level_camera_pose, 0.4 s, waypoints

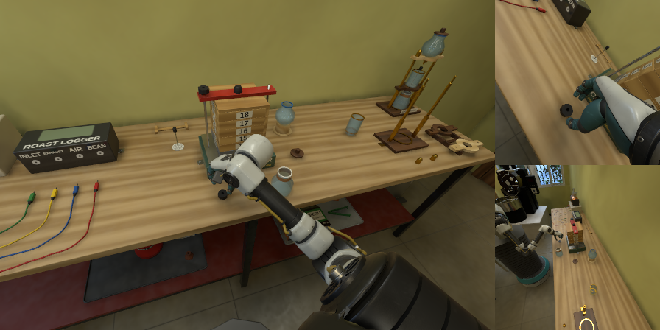R -48 541 466, 0 100 1, -73 0 69, 48, tips 15 16 125, 24 78 125, 7 78 125, -10 40 66, -22 39 60. Base. Head -42 40. Camera 602, 4 69 72, 100 -6 0
R488635366500600501427500569048t500500500i500500500m500500500r500500500l500500500 B500500500 E500500

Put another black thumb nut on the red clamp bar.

R488642367500600500444500583048
